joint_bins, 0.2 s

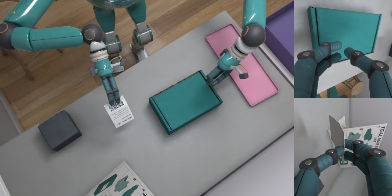R joints 103 75 -58 124 -139 79 -110, 627 -189 1021, 87 0 -49, 48 12 87, 0, tips 0 -5 143, 12 7 147, -12 6 146. L joints 116 65 -68 69 -67 78 -47, 662 177 986, 18 -47 -86, 15 -86 49, 3, tips 0 11 145, 12 -10 146, -12 -10 146. Torso joints 368. Base. Camera 924 -180 1948, -27 11 -96, 32 95 1

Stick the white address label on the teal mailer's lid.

136 98 122 120 113 148 139 0 128 128 128 128 128 128 128 128 128 128 128 128 128 128 128 128 8 128 128 128 128 128 128 128 128 128 128 128 128 128
